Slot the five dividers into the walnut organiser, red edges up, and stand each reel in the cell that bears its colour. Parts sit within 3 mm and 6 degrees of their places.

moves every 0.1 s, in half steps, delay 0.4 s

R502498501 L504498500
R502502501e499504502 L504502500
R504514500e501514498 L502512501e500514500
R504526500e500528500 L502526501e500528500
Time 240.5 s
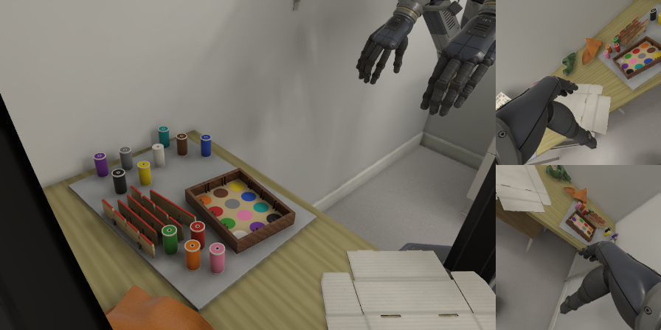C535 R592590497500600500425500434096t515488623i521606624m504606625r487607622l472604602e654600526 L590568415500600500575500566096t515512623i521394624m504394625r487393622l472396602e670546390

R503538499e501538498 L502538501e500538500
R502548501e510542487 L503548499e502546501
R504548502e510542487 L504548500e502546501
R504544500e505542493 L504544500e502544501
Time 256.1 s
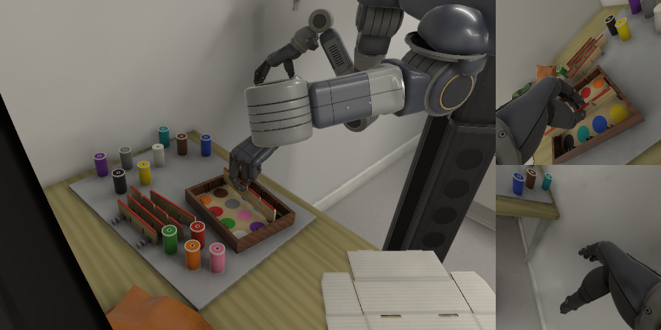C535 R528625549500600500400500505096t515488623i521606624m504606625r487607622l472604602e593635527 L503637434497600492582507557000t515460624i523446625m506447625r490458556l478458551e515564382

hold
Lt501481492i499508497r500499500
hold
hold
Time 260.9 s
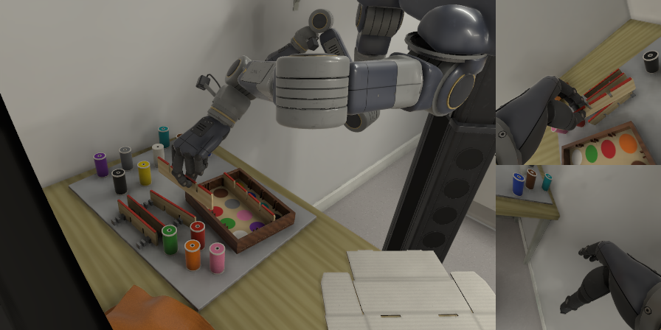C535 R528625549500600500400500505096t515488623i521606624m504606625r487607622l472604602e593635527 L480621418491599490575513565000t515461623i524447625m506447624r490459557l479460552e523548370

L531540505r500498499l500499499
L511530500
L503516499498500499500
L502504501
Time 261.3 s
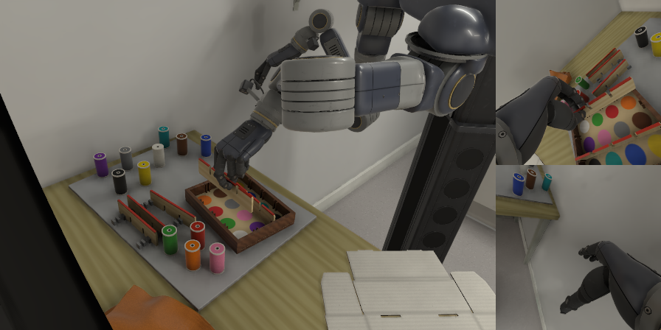C535 R528625549500600500400500505096t515488623i521606624m504606625r487607622l472604602e593635527 L498626420492599489579513560000t515461623i524447625m505447625r490458556l478459551e523550370

hold
hold
L501508498503502499500
L501518498504504500500
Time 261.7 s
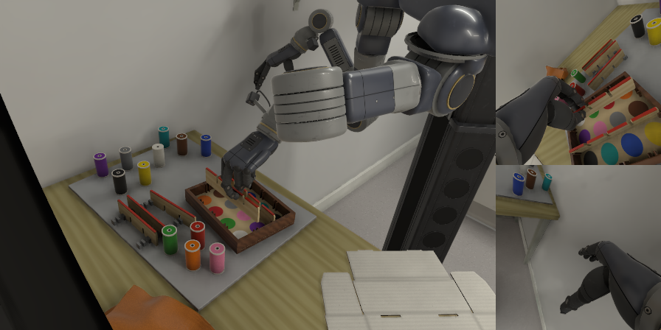C535 R528625549500600500400500505096t515488623i521606624m504606625r487607622l472604602e593635527 L499630420492599489579513560000t515461623i524447625m505448625r490457556l478458551e522553371

L501518498504504500500
L501514498
L500508500
L501504503
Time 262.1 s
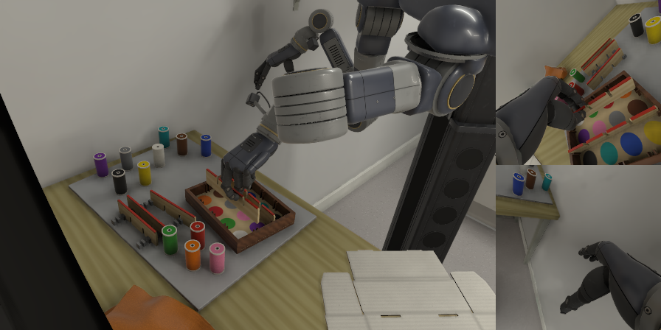C535 R528625549500600500400500505096t515488623i521606624m504606625r487607622l472604602e593635527 L499633420492599491580512558000t515461623i524447625m505448625r490457556l478458551e523554370

L501502503501500503500t501482493
L502502501503500503500
L503504499505500504500
L505506498505500504500
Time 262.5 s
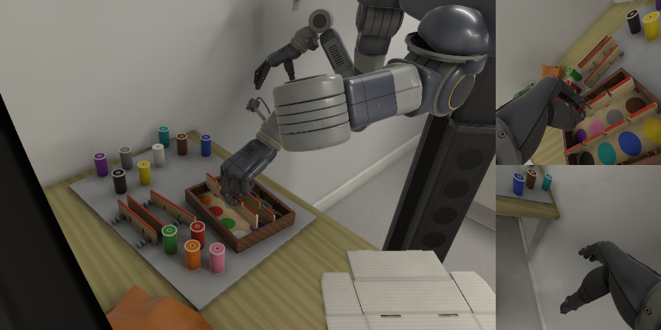C535 R528625549500600500400500505096t515488623i521606624m504606625r487607622l472604602e593635527 L499634420493599491581511558000t515461623i524447625m505448625r490457556l478458551e523556369

hold
L503500499502500501500
hold
hold
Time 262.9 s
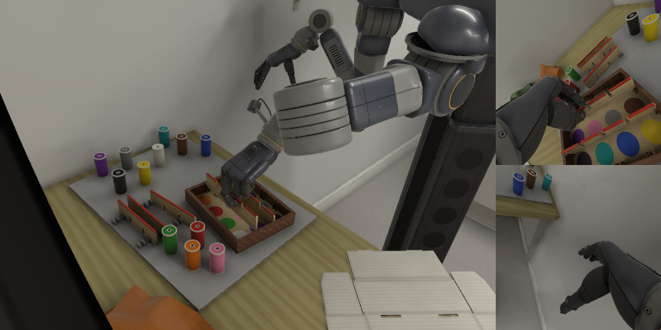C535 R528625549500600500400500505096t515488623i521606624m504606625r487607622l472604602e593635527 L499636420490599494580512558000t515461623i524447625m505448625r490457556l478458551e524557368

L500504500
L501510498503500499500e502502501
L501516498e500502500
L500516500
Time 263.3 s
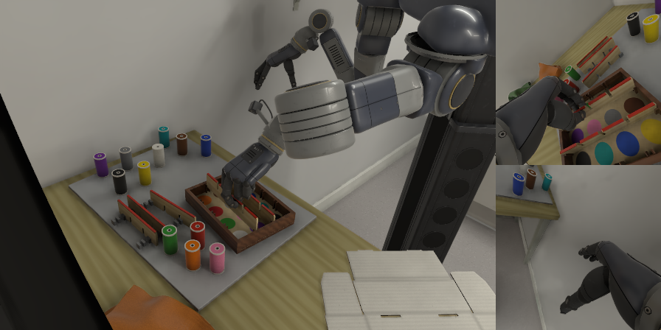C535 R528625549500600500400500505096t515488623i521606624m504606625r487607622l472604602e593635527 L499636420490599495580511558000t515461623i524447625m505448625r490457556l478458551e524557368

L502512501
L503508499
L502504501
hold
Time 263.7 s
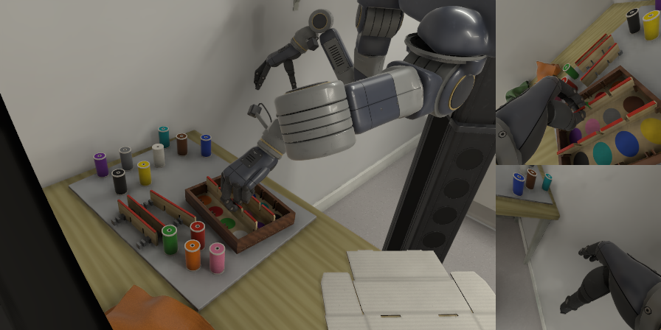C535 R528625549500600500400500505096t515488623i521606624m504606625r487607622l472604602e593635528 L499639420490599496580510559000t515461623i524447625m505448625r490457556l478458551e524558368

hold
hold
L503502499t500491497i499505498m500504498
Lt501500500i500501500m500501500
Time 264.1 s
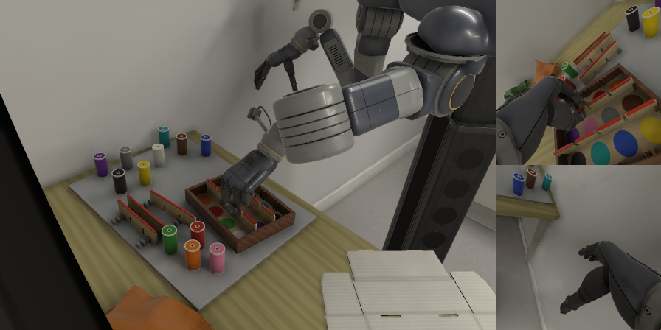C535 R528625549500600500400500505096t515488623i521606624m504606625r487607622l472604602e593635528 L499640420490599496580510559000t515461623i524447625m505448625r490457556l478458551e524559368

Lt500501500i500498500m500498500
L502496501t500502500i500497500m500497500
L502476501500498500500t500503500i500496500m500496500
L498454499497496501500t500505500i500494500m500494500r500501502l500501501
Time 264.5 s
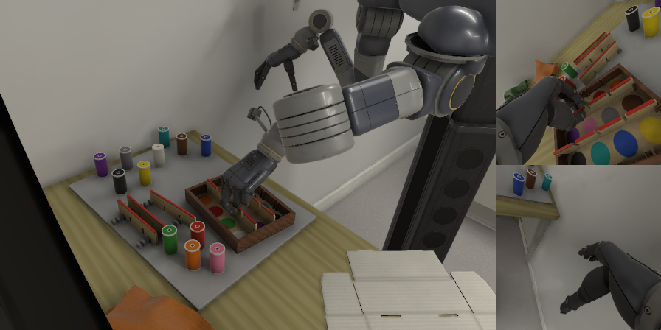C535 R528625549500600500400500505096t515488623i521606624m504606625r487607622l472604602e593635528 L499640420490599496580510559001t515463624i524447625m505447625r490457556l478458551e524559368

L478438501495488502500t500504500r500504504l501502505e494464508
L452432505494480504500t500502500i500496500m501496500r500501505l500501504e485466524
L423456508493478506500r500503505l501502504e478484532
L403486508494480504500r500500506l500501504e472500540
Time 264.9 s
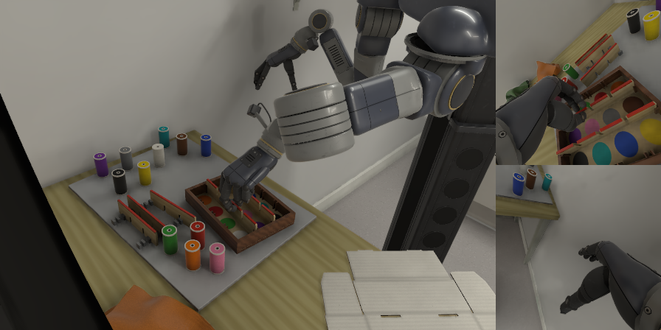C535 R528625549500600500400500505096t515488623i521606624m504606625r487607622l472604602e593635528 L498633420490599495579511561010t515467624i524442625m505442625r490457557l478459551e524557368

Re501500503 L395500507494480504500l501501504e469508547
L401508507494482504500l500499503e469516552
L425530507494486504500r500500502l501500502e472530549
L453552504496492505500e480538537
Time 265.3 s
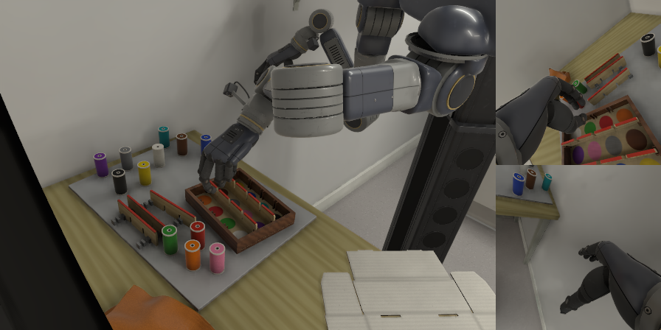C535 R528625549500600500400500505096t515488623i521606624m504606625r487607622l472604602e593635527 L482626421488599489569516571014t515468624i524439625m506439625r490460562l478461556e520552374

L478552499498496504500
L496536500
L503516499
L503504499
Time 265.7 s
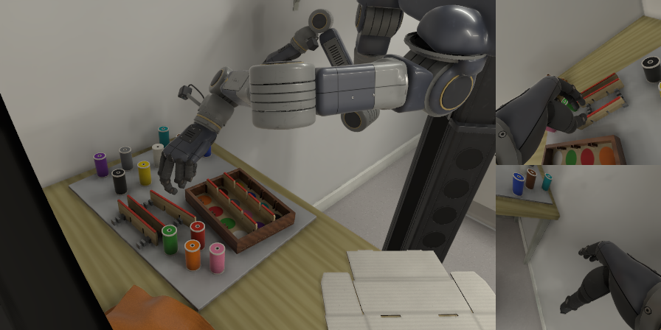C535 R528625549500600500400500505096t515488623i521606624m504606625r487607622l472604602e593635527 L464634422488598483560521577014t515468624i524439625m506439625r490460566l479461560e514558384

hold
hold
Le498490506
Le496476509
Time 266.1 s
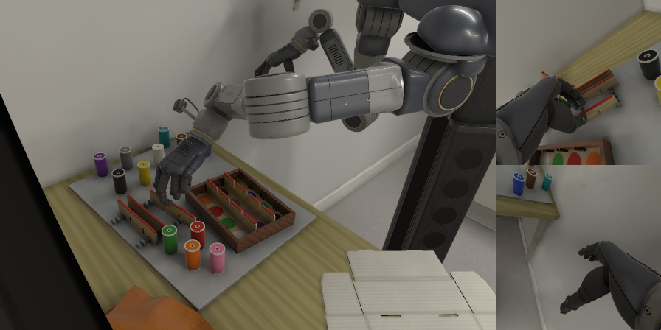C535 R528625549500600500400500505096t515488623i521606624m504606625r487607622l472604602e593635527 L464637422487598483560521577014t515468624i524439625m506439625r490460566l479461560e514561385

Re499500502 Le495466517
L503506499t500497500i500504500m500505500
L503520499
L503526499t500497501i500505500m500505500
L503518499t500497501i500505500m500505500
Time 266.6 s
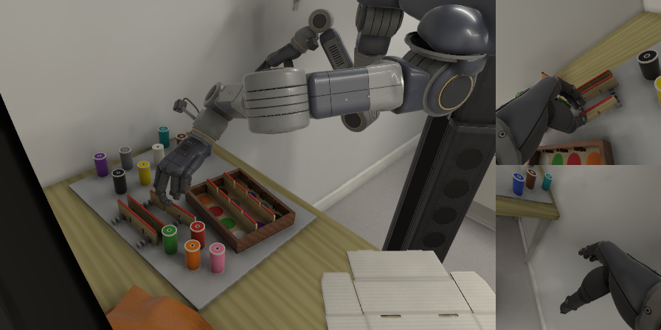C535 R528625549500600500400500505096t515488623i521606624m504606625r487607622l472604602e593635527 L464637422487598484560521577014t515468624i524439625m506439625r490460566l479461560e513557387

Lt500497500i500505500m500505500
Lt500495500i500505500m500505500
Lt500494500m500500499
L502498501503500499500t501493498i499503499m500504498r500500499
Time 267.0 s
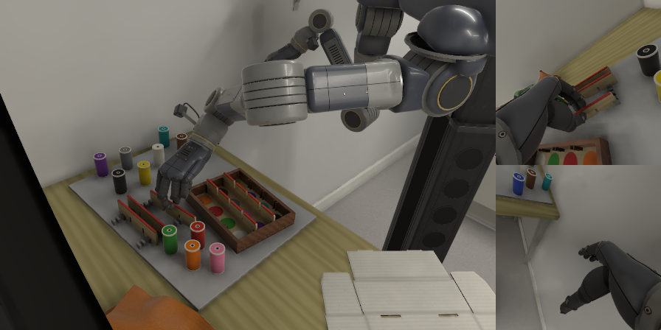C535 R528625549500600500400500505096t515488623i521606624m504606625r487607622l472604602e593635527 L464642422487598483560521577005t515465625i524444625m506444625r490460566l479461560e512559388

L502496501506500496500t502486494i498507497m499508496r500500497l500500498
L501492498507500494500t503479491i497511495m499512494
L501482498506500496500i497511495r500500497l501500497
L503462499503500497500t502479491i497511495m499511494r500500497l501499497
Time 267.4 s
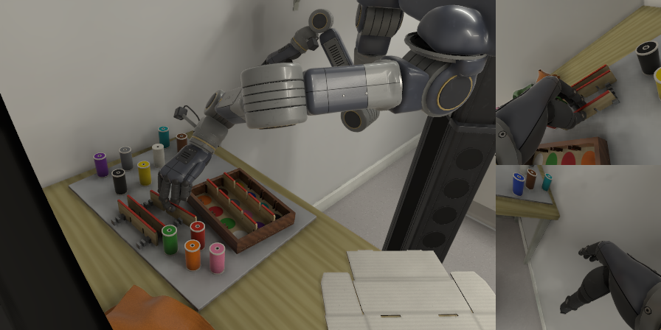C535 R528625549500600500400500505096t515488623i521606624m504606625r487607622l472604602e593635527 L464642422488598484560520577001t515462625i525446626m506446626r490460566l479461560e512559388

L504440500503504499500r500500497
L508422501503510499500r500500497l500500498e515446480
L514426504501520498500r500500497l500500498
L518450508501530498500
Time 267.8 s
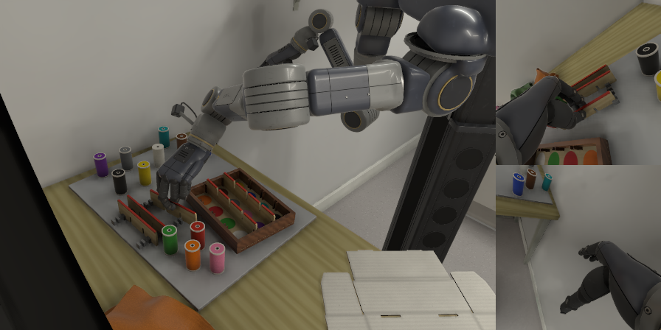C535 R528625549500600500400500505096t515488623i521606624m504606625r487607622l472604602e593635527 L464637422491599488561515578000t515461624i524447625m507448625r490460563l479461556e514557385

L522474510501536498500r500499497l500499498
L522488510500538500500
L522494510500538500500e523478473
L524498510500538500500r499499499l500499499
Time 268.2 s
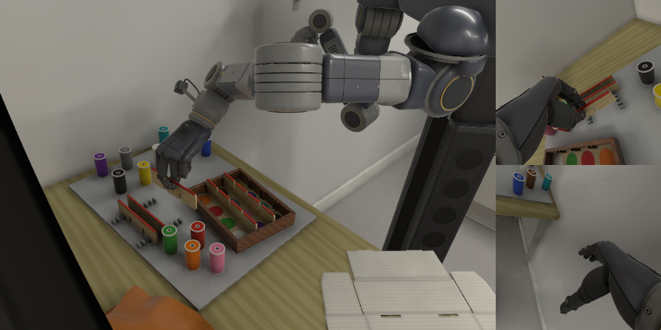C535 R528625549500600500400500505096t515488623i521606624m504606625r487607622l472604602e593635528 L467623423491599491572513569000t515461624i524447625m506448625r490460559l479461554e518546379

L525498508500538500500
L525498508502538501500
L524498510502538501500r500499499l500499499e530510461
L524500510500538500500e531516459
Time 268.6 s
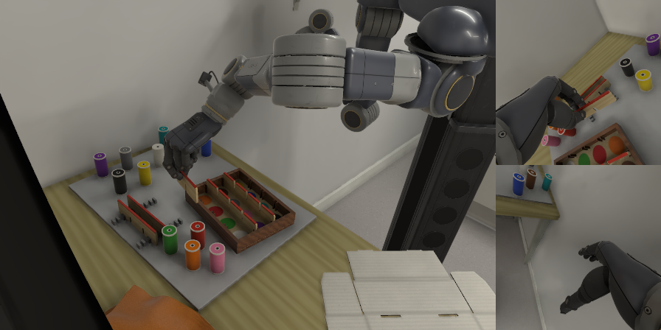C535 R528625549500600500400500505096t515488623i521606624m504606625r487607622l472604602e593635528 L471622426488599494588513545000t515461624i524447625m506448625r490459557l479460552e523542373

L524500510500538500500e533518460
L522498510500538500500e536526457
L522498510500538500500
L524500510502538501500
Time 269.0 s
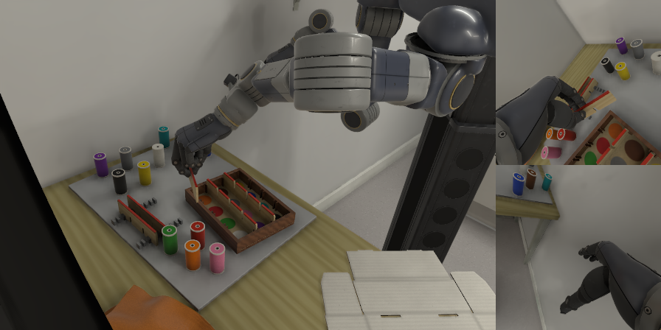C535 R528625549500600500400500505096t515488623i521606624m504606625r487607622l472604602e593635528 L476622428487599497598513517000t515461624i524448625m506448625r490458556l478458551e530543364

L524500510502538501500e538512468
L524498510500538500500e537512470
L522498510500538500500
L522498510500538500500e529490484
